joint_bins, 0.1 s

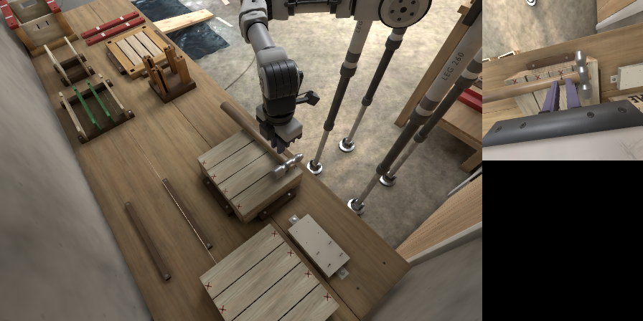R joints 56 84 -86 121 -91 97 -116, 644 30 112, -4 1 -100, -1 100 1, 13. Torso joints 652. Base. Camera 932 329 686, -27 -47 -84, -81 59 -7

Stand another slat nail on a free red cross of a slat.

128 129 128 129 126 127 129 1 128 128 128 128
